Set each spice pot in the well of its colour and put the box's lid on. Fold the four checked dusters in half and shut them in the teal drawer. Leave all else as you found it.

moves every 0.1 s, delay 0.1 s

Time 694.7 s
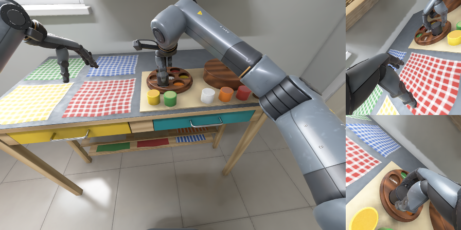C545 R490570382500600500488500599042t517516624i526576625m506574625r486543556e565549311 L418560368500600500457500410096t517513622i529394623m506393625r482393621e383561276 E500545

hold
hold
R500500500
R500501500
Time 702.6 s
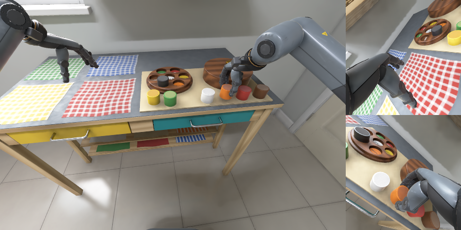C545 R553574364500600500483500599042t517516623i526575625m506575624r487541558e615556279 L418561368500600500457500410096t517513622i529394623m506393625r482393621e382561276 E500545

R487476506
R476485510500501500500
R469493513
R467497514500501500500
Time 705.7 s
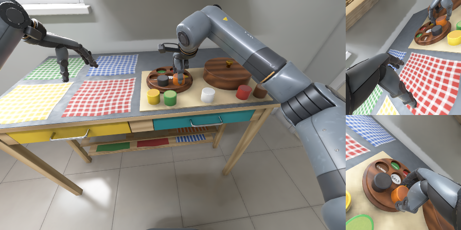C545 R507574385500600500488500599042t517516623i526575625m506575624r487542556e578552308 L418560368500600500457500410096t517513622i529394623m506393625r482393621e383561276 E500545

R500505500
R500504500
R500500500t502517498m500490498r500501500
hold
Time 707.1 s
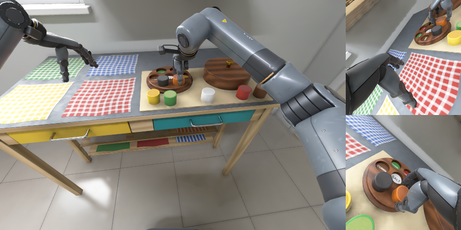C545 R507575385500600500488500599046t517514624i526576625m506576625r486543556e578552308 L418560368500600500457500410096t517513622i529394623m506393625r482393621e383561276 E500545

Rt500496500i501505500m500506500r500499502
Rt500498500m500505500r500498506
Rt500499500m500503500r500497507
Rt500501500r500498506
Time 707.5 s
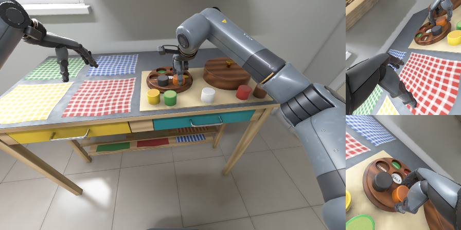C545 R507575385500600500488500599053t517511624i527580625m506581625r487542559e578552308 L418560368500600500457500410096t517513622i529394623m506393625r482393621e383561276 E500545

Rr500500504
Rr500500503
hold
hold
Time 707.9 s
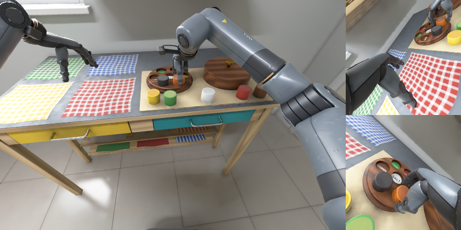C545 R507575385500600500488500599053t517512624i527581625m506582625r487540566e578552308 L418560368500600500457500410096t517513622i529394623m506393625r482393621e383561276 E500545

R501489500t500498500i500503500m500502500
R502479499
R508476493
R516479487
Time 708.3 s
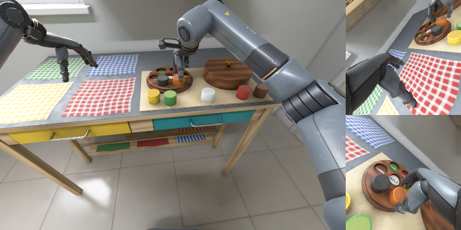C545 R507570384500600500488500599057t517510624i527584625m506583625r487540566e578550308 L418560368500600500457500410096t517513622i529394623m506393625r482393621e383561276 E500545

R526488480
R532498475
R534502474
R534503474499501500500e533507479
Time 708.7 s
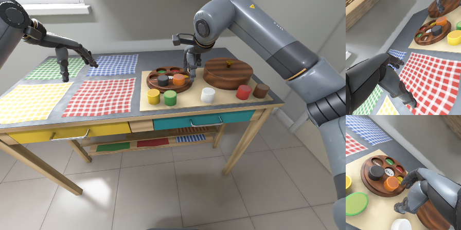C545 R519566375500600501488499599057t517510624i527584625m506584625r487540566e589549303 L418560368500600500457500410096t517513622i529394623m506393625r482393621e382561276 E500545

R534504473e534509476
R533506474
R523515482499500500500
R512524490
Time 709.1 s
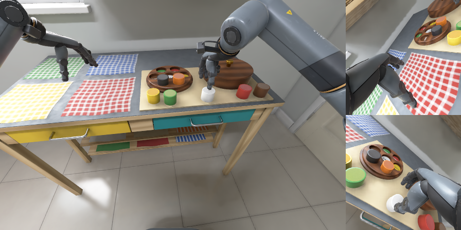C545 R533567364500600501489499599057t517510624i527584625m506584625r487540566e603551293 L418559368500600500457500410096t517513622i529394623m506393625r482393621e383560276 E500545

R504525496
R501519499
R500511499
R500504499
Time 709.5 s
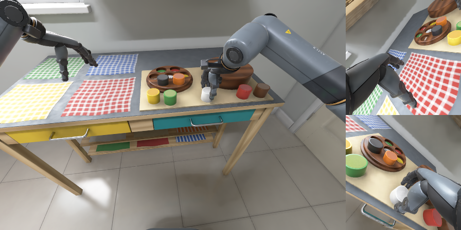C545 R535577362500600500489500599057t517510624i527584625m506584625r487540566e608554288 L418559368500600500457500410096t517513622i529394623m506393625r482393621e383560276 E500545

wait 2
Rt500505500i500495500m500495500
hold
Rt500505500m500495500
Rt500504500i500495500m500494500
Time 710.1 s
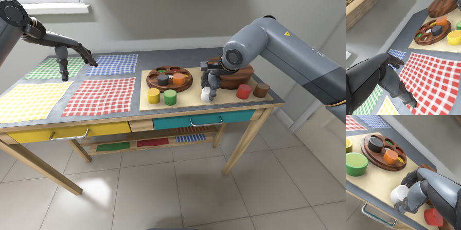C545 R535577362500600500489500599051t517513624i527581625m506580625r487540566e608555288 L418559368500600500457500410096t517513622i529394623m506393625r482393621e383560276 E500545

Rt500504500i500495500m500494500
Rt500499500i500495500m500499500
Rt500502500i500499500m500498499
Rt501509499i500497499m500496498r500500499
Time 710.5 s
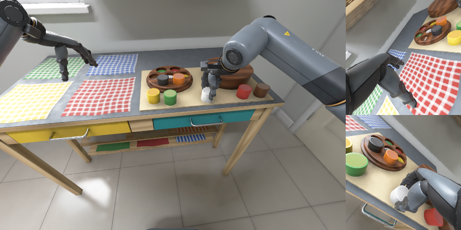C545 R535577362500600500489500599045t517514624i526576625m506576625r487540566e608555288 L418559368500600500457500410096t517513622i529394623m506393625r482393621e383560276 E500545

Rt501516498i500495499m500493498r500500497
Rt501517497i500493499m500492498
Rt501517497i499492499m500491498r500500497
Rr500500497
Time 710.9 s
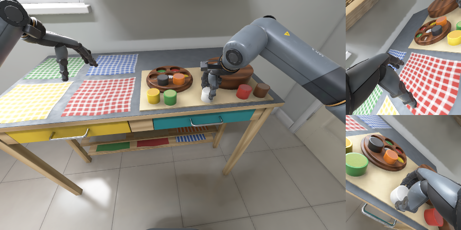C545 R535577362500600500489500599043t517516624i526576625m506576624r487540564e608555288 L418559368500600500457500410096t517513622i529394623m506393625r482393621e383560276 E500545

hold
Rr500500497
hold
R500495500r500501497
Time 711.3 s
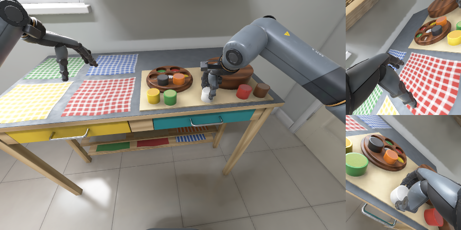C545 R535577362500600500489500599043t517517623i526576625m506576625r487540560e608555288 L418559368500600500457500410096t517513622i529394623m506393625r482393621e383560276 E500545

R500487500
R500478501
R499471501r500501499
R493472506
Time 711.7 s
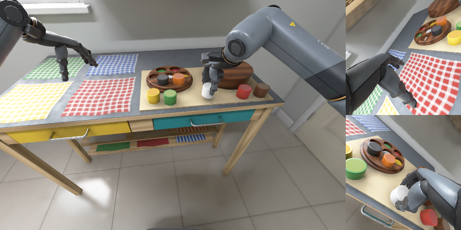C545 R535570362500600500489500599043t517517623i526576625m506576625r487541558e607553289 L418559368500600500457500410096t517513622i529394623m506393625r482393621e383560276 E500545

R484481514
R477491521
R474497524
R474499525
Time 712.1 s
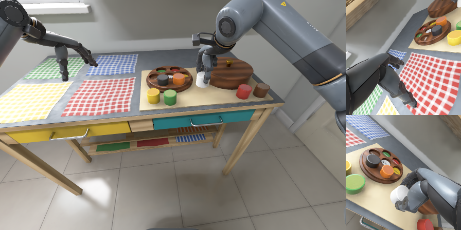C545 R527563369500600499489501599043t517517623i526576625m506576625r487542557e600549296 L418559368500600500457500410096t517513622i529394623m506393625r482393621e383560276 E500545

R474499525
R473500525
R473500524
R473500524
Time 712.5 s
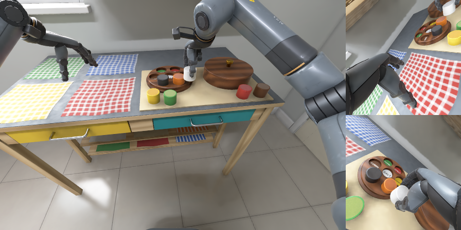C545 R516563380500600499489501599043t517517623i526576625m506576625r487542557e587547304 L418559368500600500457500410096t517513622i529394623m506393625r482393621e383560276 E500545

R474500524
R474499525
R473499525
R476503523
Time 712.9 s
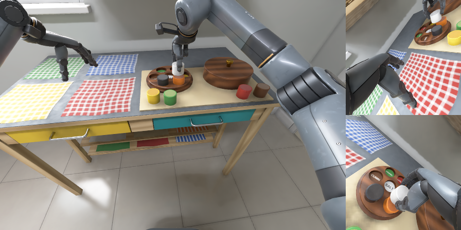C545 R504563391500600499489501599043t517517623i526576625m506576625r487542557e572544310 L418559368500600500457500410096t517513622i529394623m506393625r482393621e383560276 E500545

R480508518502500500500
R487512512
R495514506
R500511502
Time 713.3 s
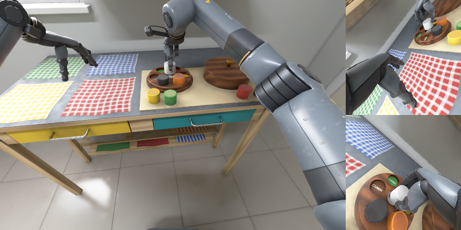C545 R497567398500600500489500599043t517517623i526576625m506576625r487542557e560542312 L418559368500600500457500410096t517513622i529394623m506393625r482393621e383560276 E500545

hold
hold
R500499499
hold
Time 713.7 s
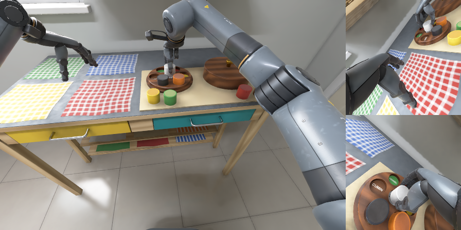C545 R497569398500600500489500599043t517517623i526576625m506576625r487542557e560543312 L418559368500600500457500410096t517513622i529394623m506393625r482393621e383560276 E500545

R500501499
R499502499
R499504500
R499505500
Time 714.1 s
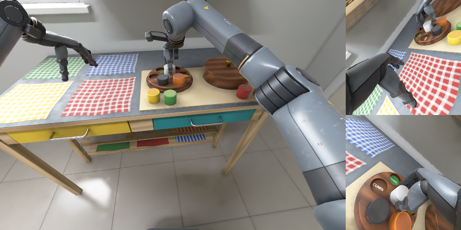C545 R497570398500600500489500599043t517517623i526576625m506576625r487542557e561544312 L418559368500600500457500410096t517513622i529394623m506393625r482393621e383560276 E500545

R500505500
R500505499
R500506499e501507500
R500506500
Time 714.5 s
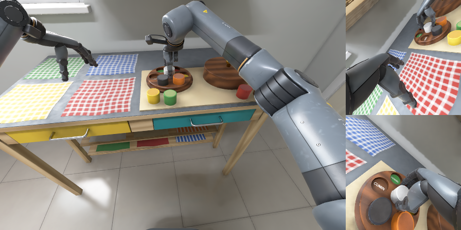C545 R497572398500600500489500599043t517517623i526576625m506576625r487542557e561545312 L418559368500600500457500410096t517513622i529394623m506393625r482393621e383561276 E500545

R500505500
R500505500
R500503500
hold
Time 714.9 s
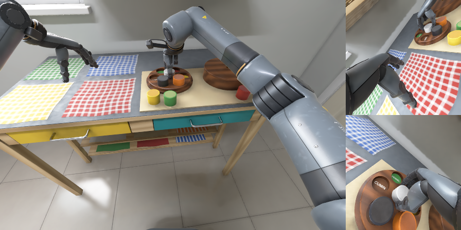C545 R496575398500600500489500599042t516517623i526576625m506576625r487542557e561548312 L418560368500600500457500410096t517513622i529394623m506393625r482393621e382561276 E500545

R500500500
hold
R500500500
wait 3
Rt501509499i500495499m500495499
Rt500501500i500499500m500499500
Rt500499500i500501500m500501500
Rt500499500i500502500m500502500
Rt500498500i500502500m500502500
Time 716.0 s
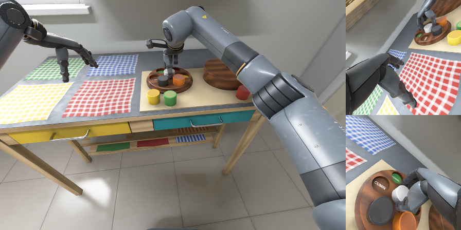C545 R496575398500600500489500599046t516515623i526577625m506577625r487542557e561548312 L418560368500600500457500410096t517513622i529394623m506393625r482393621e382561276 E500545

Rt500498500i500503500m500503500
Rt500497500i500503500m500503500
Rm500503500r500499503
Rr500499505
Rt501500500i500501500r500498506
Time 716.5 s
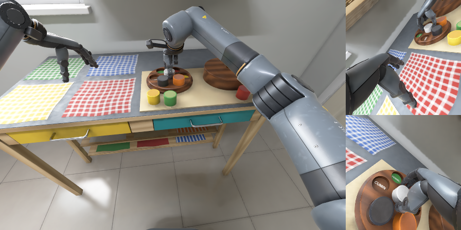C545 R496575398500600500489500599052t516512623i527581625m506581625r487541559e561548312 L418560368500600500457500410096t517513622i529394623m506393625r482393621e382561276 E500545

Rr500499506
hold
Rr500500503
hold
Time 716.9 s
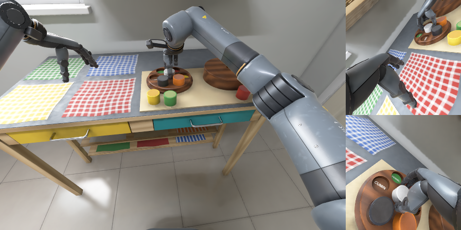C545 R496575398500600500489500599053t517512623i527581625m506582625r487540566e561548312 L418560368500600500457500410096t517513622i529394623m506393625r482393621e382561276 E500545

hold
R500490500t500497500i500503500m500503500
R502480499
R509476495t500498500m500502500
R518478490500501500500
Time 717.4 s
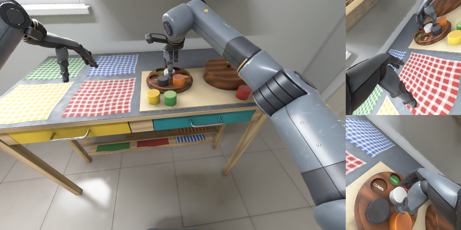C545 R497570397500600500489500599058t517510623i527584625m506584625r487540566e561546312 L418560368500600500457500410096t517513622i529394623m506393625r482393621e383561276 E500545

R528487485499502500500
R535495482499502500500
R538498481500502500500
R539499480499502500500
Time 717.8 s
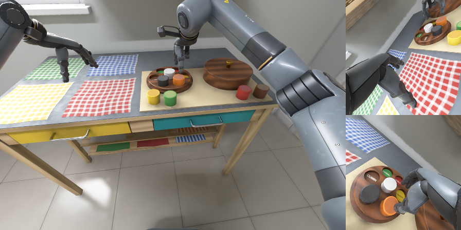C545 R510565391500600500491500600058t517510623i527584625m506584625r487540566e573545310 L418560368500600500457500410096t517513622i529394623m506393625r482393621e382561276 E500545

R538499480499502500500e536508485
R538499480499502500500e534508484
R538500481499502500500e533505482
R539500483499502500500e532503481
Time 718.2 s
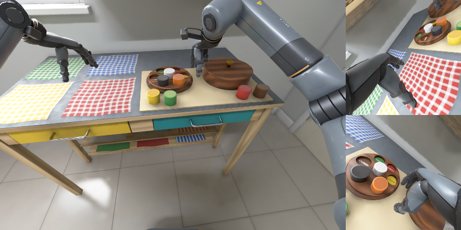C545 R526564382500600501495499600058t517510623i527584625m506584625r487540566e589548303 L418560368500600500457500410096t517513622i529394623m506393625r482393621e383561276 E500545

R540500485499502500500e530503479
R541501486499502500500e528503478
R541501488499503500500
R542501490499503499500
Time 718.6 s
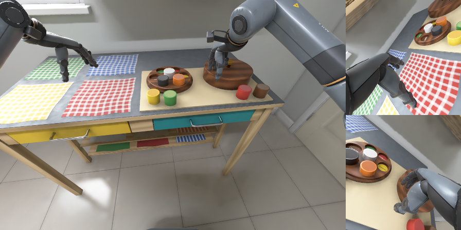C545 R544564375500600500498500600058t517510623i527584625m506584625r487540566e602548294 L418559368500600500457500410096t517513622i529394623m506393625r482393621e383560276 E500545

R541501492499503499500
R541502494500503500500
R542502495500503500500
R543503495499503500500
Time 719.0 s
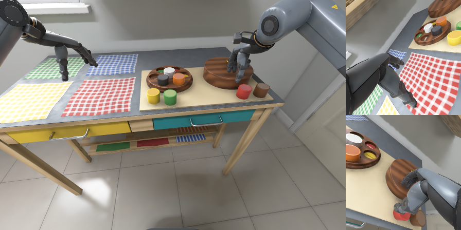C545 R562564372500600500502500600058t517510623i527584625m506584625r487540566e612548283 L418559368500600500457500410096t517513622i529394623m506393625r482393621e383560276 E500545

R543503495499503500500
R542503496500503500500
R541503496500503500500
R540506496500503500500
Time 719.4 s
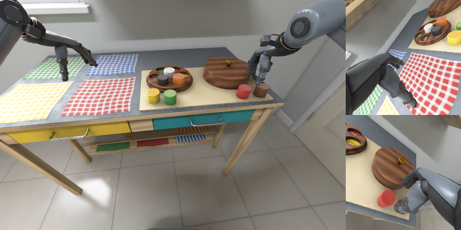C545 R580566370500600500507500600058t517510623i527584625m506584625r487540566e619547273 L418559368500600500457500410096t517513622i529394623m506393625r482393621e383560276 E500545

R528516497500502500500
R515525498
R506524499
R501519499
